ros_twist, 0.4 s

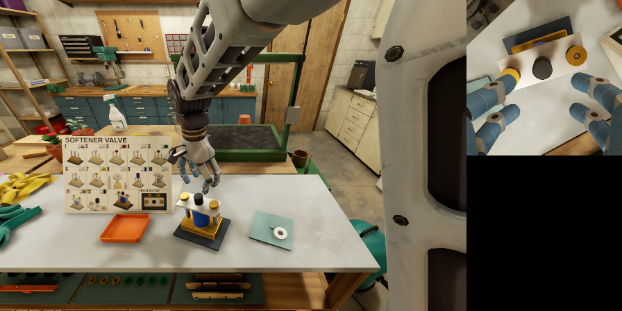R 676 289 212, 0 1 -100, 58 81 1, 56, tips 18 -36 147, 18 36 147, -18 36 147, -18 -36 147. Camera 288 190 551, 84 0 -54, 0 -100 0

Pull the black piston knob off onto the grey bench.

twist: {linear: {x: -0.002, y: -0.005, z: -0.058}, angular: {x: 0.00, y: 0.00, z: -0.02}}
gripper: {position: 0.045}
thumb: {thumb_x: 0.000, thumb_y: 0.019, thumb_z: -0.001}
index: {index_x: 0.000, index_y: -0.018, index_z: 0.000}
middle: {middle_x: 0.000, middle_y: -0.018, middle_z: 0.000}
ring: {ring_x: 0.000, ring_y: 0.018, ring_z: 0.000}
